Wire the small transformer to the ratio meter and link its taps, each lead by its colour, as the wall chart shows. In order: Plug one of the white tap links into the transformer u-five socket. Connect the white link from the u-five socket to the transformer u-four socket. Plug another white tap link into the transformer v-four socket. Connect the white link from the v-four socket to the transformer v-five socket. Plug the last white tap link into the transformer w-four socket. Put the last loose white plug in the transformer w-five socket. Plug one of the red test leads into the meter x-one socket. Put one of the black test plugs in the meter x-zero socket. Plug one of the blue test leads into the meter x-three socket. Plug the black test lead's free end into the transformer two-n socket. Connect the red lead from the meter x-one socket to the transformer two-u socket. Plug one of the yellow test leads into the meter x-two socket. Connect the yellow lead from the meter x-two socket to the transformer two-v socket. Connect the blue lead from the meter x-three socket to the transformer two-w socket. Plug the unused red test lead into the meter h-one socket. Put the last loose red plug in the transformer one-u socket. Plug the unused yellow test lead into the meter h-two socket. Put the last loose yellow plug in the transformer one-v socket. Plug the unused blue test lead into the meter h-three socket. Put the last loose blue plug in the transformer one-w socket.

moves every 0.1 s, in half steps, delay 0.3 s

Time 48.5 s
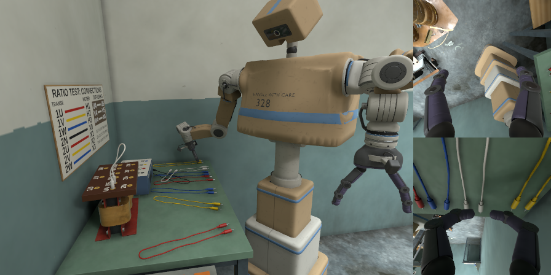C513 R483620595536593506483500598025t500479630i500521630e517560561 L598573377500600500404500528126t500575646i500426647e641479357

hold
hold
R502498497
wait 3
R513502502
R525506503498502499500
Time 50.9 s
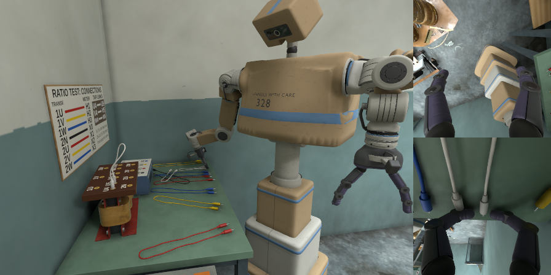C513 R497632596538593505485501599025t500479630i500521630e523564555 L598573377500600500404500528126t500575646i500426647e641479357

R497500501
Rt500500501
hold
Ri500500501
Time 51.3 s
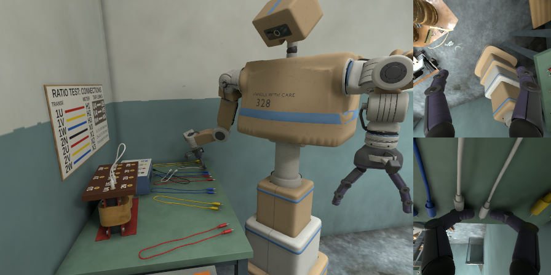C513 R494632596538593505486501599025t500479630i500521630e520564555 L598573377500600500404500528126t500575646i500426647e641479357

hold
hold
R502500501500504500500
R499500502500510500500
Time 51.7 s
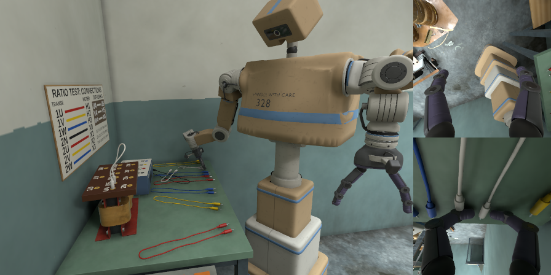C513 R494632596537593505486500599025t500479630i500521630e520564555 L598573377500600500404500528126t500575646i500426647e641479357

R498500503500518500500
R498500503502524501500
R498502503502524501500e472492502
R498502503500520500500
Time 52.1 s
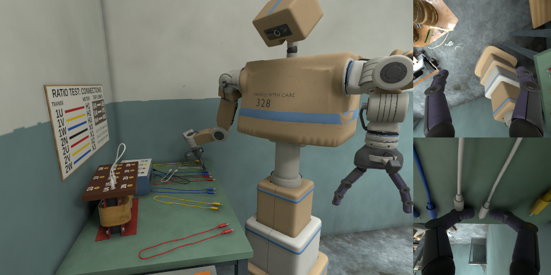C513 R493632596538593503491500600025t500479630i500520630e519563555 L598573377500600500404500528126t500575646i500426647e641479357

R498500503501512498500
R499500502501506498500
hold
Rt500499500
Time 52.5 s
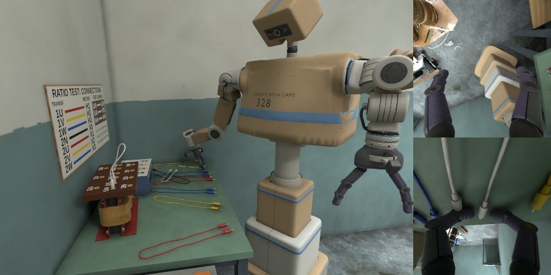C513 R493632597537593497506500600024t500479630i500520630e514562556 L598573377500600501404500528126t500575646i500426647e641479357

hold
hold
Rt500499501i500502501
R499500502t500504501i500496501
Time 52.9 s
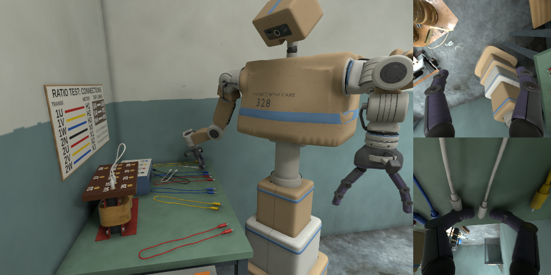C513 R493632597538593497508500600024t500479630i500520630e513561556 L598573377500600500404500528126t500575646i500426647e641479357

R496502502t500505500i500495500
R494502501
Rt500503500i500495500
R499500502i500496501
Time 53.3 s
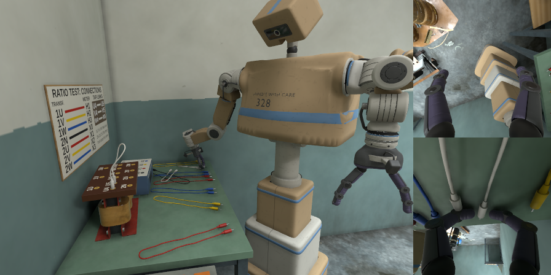C513 R492632597538593497508500600021t500481630i500519631e513561556 L598573377500600500404500528126t500575646i500426647e641479357

Rt500502501i500496501
Rt500503501i500495501
Rt500499500i500499500
R502500501t500506496i500489493
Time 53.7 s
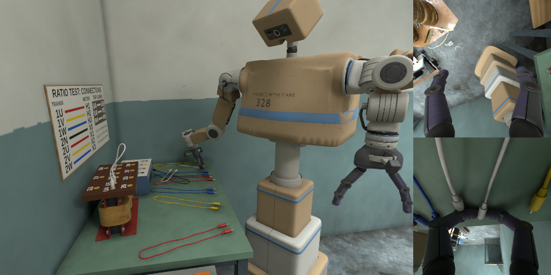C513 R492632597538593497508500600012t500485630i500513630e512561556 L598573377500600500404500528126t500575646i500426647e641479357

R502494501t500512492i500480486
R500482500t500513492i500480486
R499468497501500503500t500511494i500485492
R495458494504498505500t500508496i500490495
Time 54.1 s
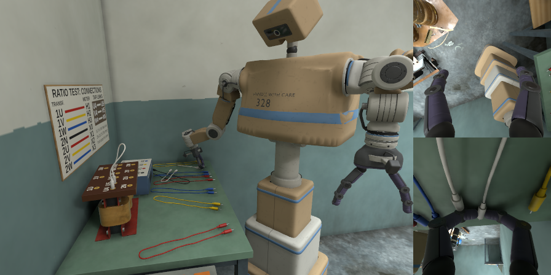C513 R491632597538592497508500600008t500486629i500510629e512561556 L598573377500600500404500528126t500575646i500426647e641479357

R480450484508494510500t500509496i500488494
R463448470511488515500t500510494i500485491
R447450454517482524500t500512493i500482489
R435450443522478532500t500514491i500480486
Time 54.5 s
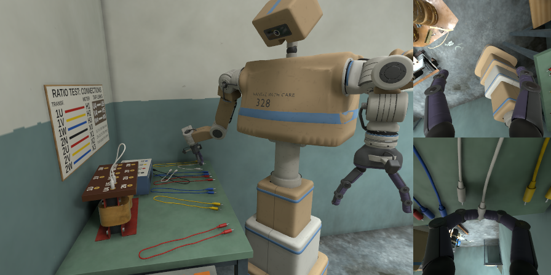C513 R490625596535594500507497600007t500486629i500510630e516561559 L598573377500600500404500528126t500575646i500426647e641479357

R427452433524474536500t500515490i500478484
R423452428524474536500t500516489i500476483
R421452424521474536500
R423450421519474535500
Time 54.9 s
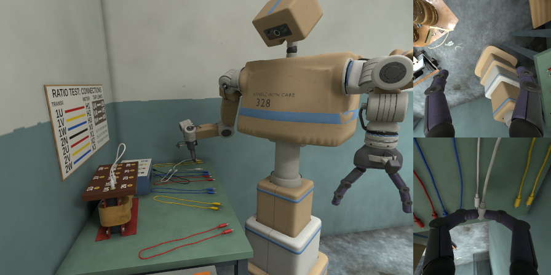C513 R477615586516597518494483598006t500487629i500510630e525560563 L598573377500600500404500528126t500575646i500426647e641479357

R430450418513474531500
R434448413510474528500
R435444407507472529500
R438444406507472529500
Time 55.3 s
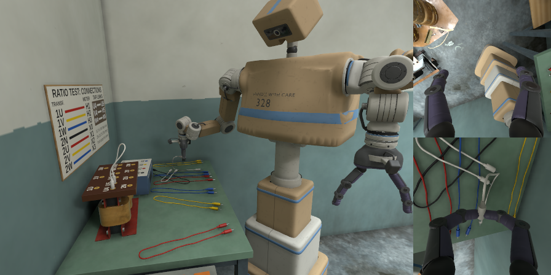C513 R461605570488593534483464592006t500487629i500510630e525555569 L598573377500600500404500528126t500575646i500426647e641479357

R440442403505472528500
R443440403505472528500
R448438403502472528500
R451434401501472530500
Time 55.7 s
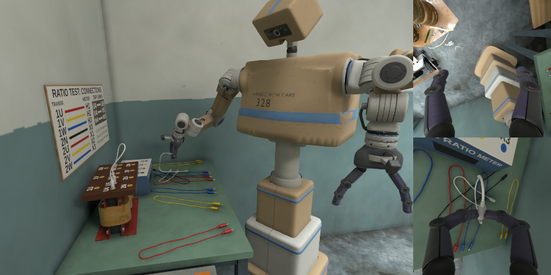C513 R447594551463586535473454584006t500487629i500510630e512546576 L598573377500600500404500528126t500575646i500426647e641479357

R456434402500470532500
R459436404497468532500
R464438405491464530500
R466442404487460530500
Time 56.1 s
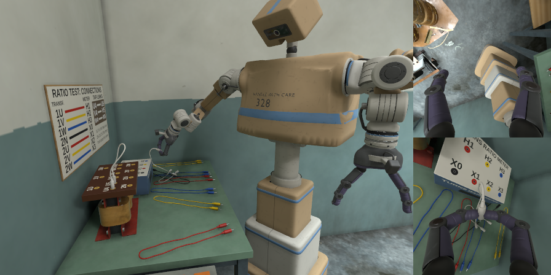C513 R435582530440575529468444577006t500487629i500510630e492536575 L598573377500600500404500528126t500575646i500426647e641479357

R474452407485458526500
R484464414482456519500
R495478419479454512500e506486509
R500486425478456507500e550552520
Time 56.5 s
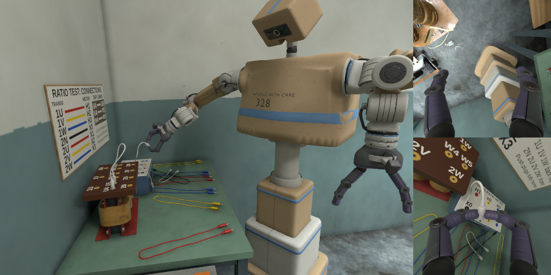C513 R427569507419559504460440570006t500487629i500510630e479524571 L598573377500600500404500528126t500575646i500426647e641479357

R505488436479456502500e563560524
R508490442477454499500e536510525
R513494446477452491500e500464522
R515494443475450487500e487454515
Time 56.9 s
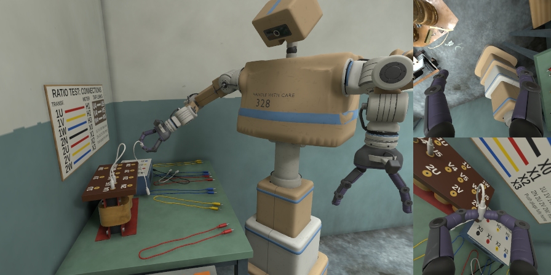C513 R426566492419553474445447564006t500487629i500510630e482526573 L598573377500600500404500528126t500575646i500426647e641479357

R519492448476454481500e489468509
R522488450476454479500e487476501
R523488455477456474500e482476495
R525486457478456473500e475476487
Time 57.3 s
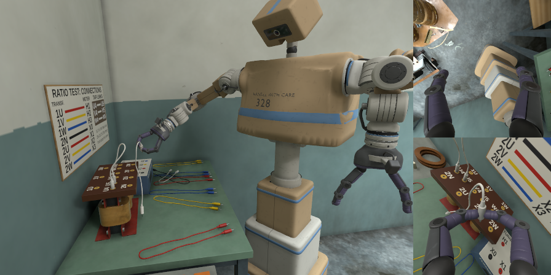C513 R429565479437550441423461549006t500487629i500510630e486524577 L598573377500600501404500528126t500575646i500426647e641479357

R522486461479460471500e470482480
R514486466482464473500
R498488472486472478500
R480490476489480485500
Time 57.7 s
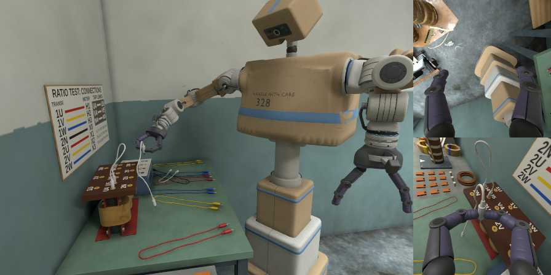C513 R435563468468548418405483527006t500487629i500510630e482520576 L598573377500600500404500528126t500575646i500426647e641478357

R464496482494488491500t500514491i500480487
R450500485t500510493i500485491
R441502486t500507496i500490495
R440504488500500500500t500509495i500487493
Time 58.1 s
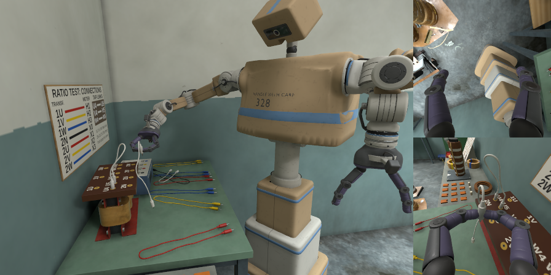C513 R434562462490543410401499511006t500487629i500510630e477521570 L598573377500600500404500528126t500575646i500426647e641479357

R440504488t500511493i500484490
R442506489t500512491i500482488
R452510489t500514490i500480486
R461516490t500515489i500477484
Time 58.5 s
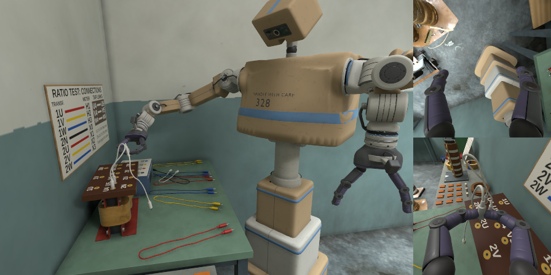C513 R421564459492542410400500509006t500487630i500510630e471525559 L598573377500600500404500528126t500575646i500426647e641479357

R475522490t500516489i500476483
R484528491
R495530494t500515489i500477484
R501526496t500512492i500482489
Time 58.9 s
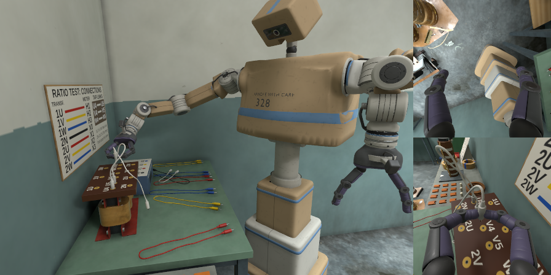C513 R410568456492542410400500509006t500487629i500510630e465526545 L598573377500600500404500528126t500575646i500426647e641479357

R504516498t500508495i500487493
R504508498t500507495i500489494
R503502499
hold
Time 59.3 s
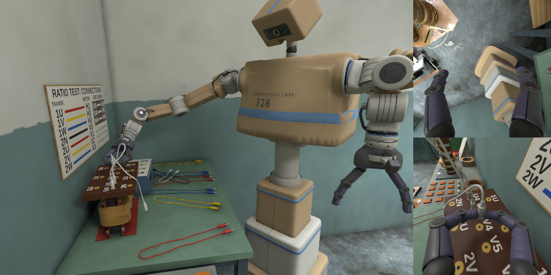C513 R409573455492542410400500509006t500487629i500510630e465527542 L598573377500600500404500528126t500575646i500426647e641479357

hold
hold
hold
hold
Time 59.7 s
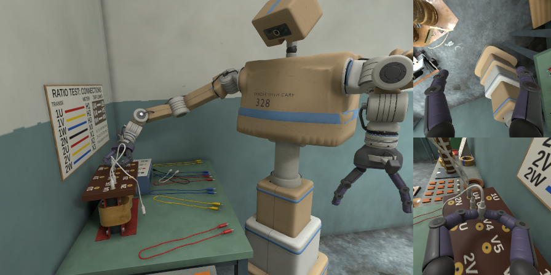C513 R409574455492543410400500509007t500487629i500510630e465528541 L598573377500600500404500528126t500575646i500426647e641479357

R506496502
hold
hold
hold
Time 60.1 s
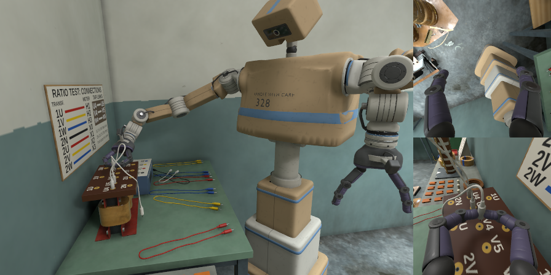C513 R409574455491543410400500509007t500487629i500510630e465528541 L598573377500600500404500528126t500575646i500426647e641479357

hold
hold
hold
R503498502499500502500
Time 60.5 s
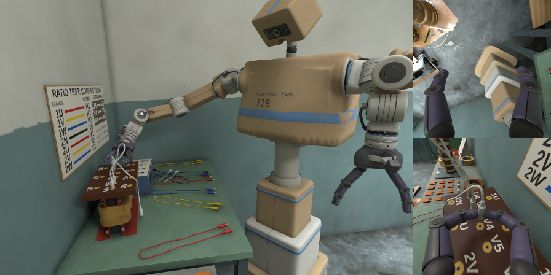C513 R409574455491543410400500509007t500487629i500510630e465528541 L598573377500600500404500528126t500575646i500426647e641479357

R503502502496500502500
R503504502495500504500
R506506502495500504500
R506506502495500504500
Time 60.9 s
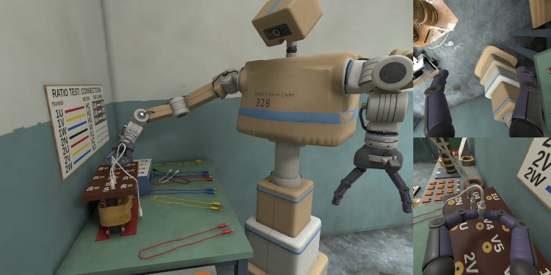C513 R409575455491542410400499509007t500487629i500510630e465528541 L598573377500600500404500528126t500575646i500426647e641479357

R506506502495500504500
R504506501497502505500
R504506501497502505500
R506506502495500504500
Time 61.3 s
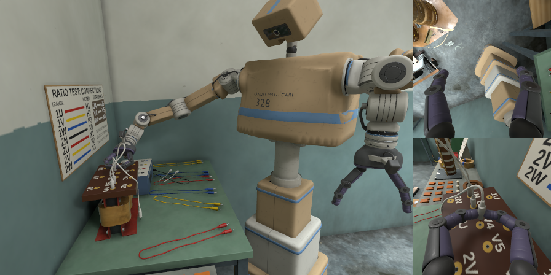C513 R410577455490538408400497509007t500487629i500510630e466530542 L598573377500600500404500528126t500575646i500426647e641479357

R503506502
R502506501
R503504499
R504504501
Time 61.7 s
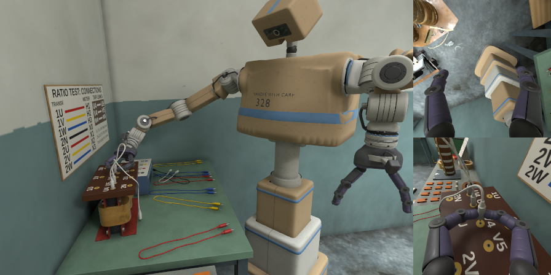C513 R410579455489535407401495510007t500487629i500510630e467532542 L598573377500600500404500528126t500575646i500426647e641479357

R504506501
R504506501
R504506501
R503504502
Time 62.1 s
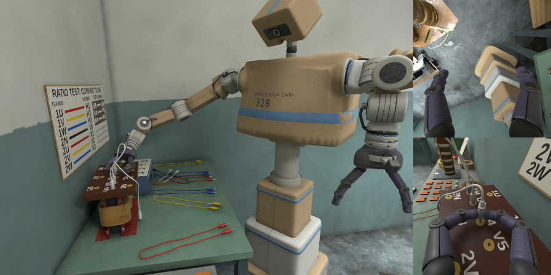C513 R410581455489535407401495510007t500487629i500510630e467533540 L598573377500600500404500528126t500575646i500426647e641479357

Rt500508495i500488493
R504500501t500510494i500486491
Rt500512492i500483489
Rt500513491i500481487
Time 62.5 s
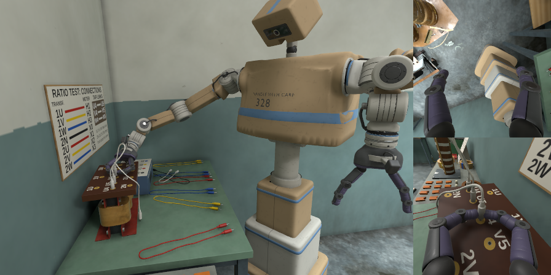C513 R410582455489535407401495510007t500487629i500510630e467533540 L598573377500600500404500528126t500575646i500426647e641479357

Rt500516489i500478484
R503502502i500476483
R505502503t500517489i500475483
R504500505
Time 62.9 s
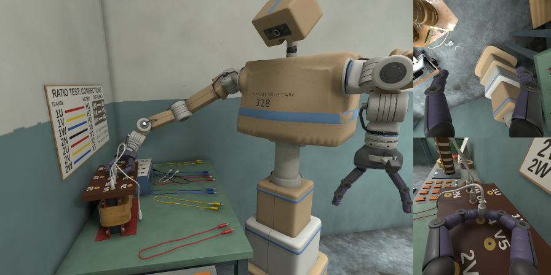C513 R410582455489535407401495510006t500487629i500510630e467533539 L598573377500600500404500528126t500575646i500426647e641479357

Ri500475482
R504500505
hold
R504502505
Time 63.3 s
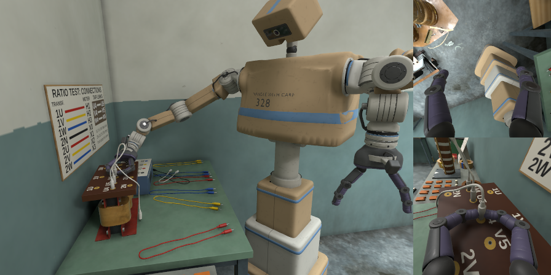C513 R410582456489535407401495510006t500487630i500510630e467533539 L598573377500600500404500528126t500575646i500426647e641479357

hold
hold
R504500505
hold
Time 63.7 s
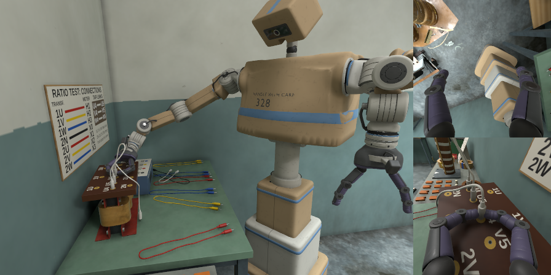C513 R410582456489535407401494510006t500487630i500510630e467533539 L598573377500600500404500528126t500575646i500426647e641479357

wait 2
R504502508
R504504508
R504510508
R503514507
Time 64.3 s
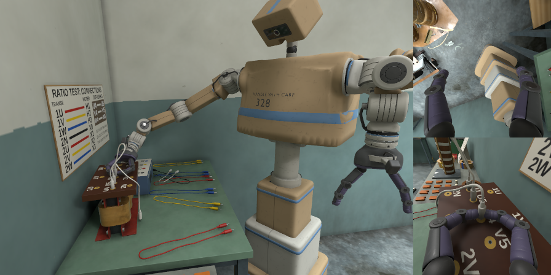C513 R410582456489535407401494510006t500487630i500510630e467533539 L598573377500600500404500528126t500575646i500426647e641479357

R503516507
R503518507
R504518508
R504520508
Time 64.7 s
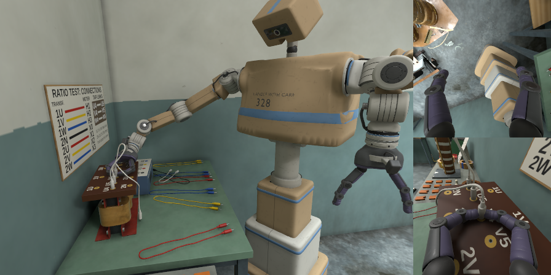C513 R410584456489534407401494510006t500487630i500510631e467533538 L598573377500600500404500528126t500575646i500426647e641479357

R504526508
R501498503500500500500
hold
hold
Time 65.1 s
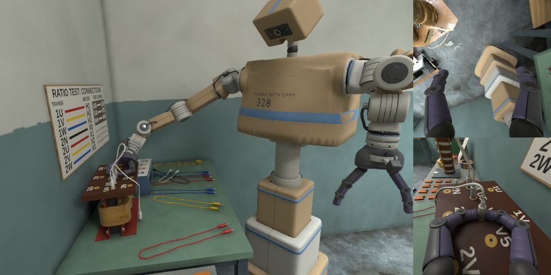C513 R410585456489534407401494510006t500487630i500510630e467533536 L599573377500600501404500528126t500575646i500426647e641479357

hold
hold
R501496503
R501494503
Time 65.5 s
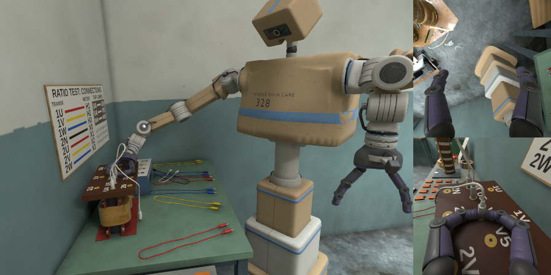C513 R410584456489534407401494510006t500487630i500510631e467534537 L598573377500600500404500528126t500575646i500426647e641479357

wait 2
Rt500513491i500480486
Rt500505497i500492496
Rt500499500i500501500
Rt500497500i500503500
Rt500495500i500505500
Rt500491501i500511499
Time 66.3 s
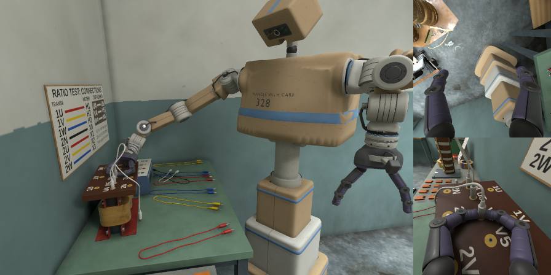C513 R410584456489534407401494510006t500487630i500510631e467534538 L598573377500600500404500528126t500575646i500426647e641479357

Rt500491501i500509500
Rt500498500i500506500
hold
Rt500503499
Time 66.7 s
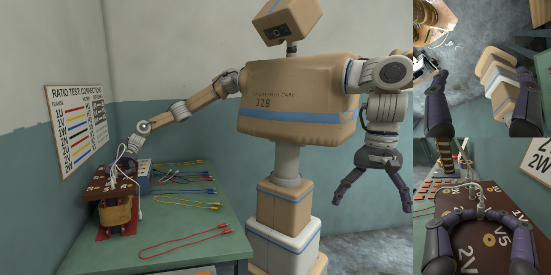C513 R409584456489534407401494510022t500479631i500517630e467533538 L598573377500600500404500528126t500575646i500426647e641479357

hold
hold
hold
R505494506
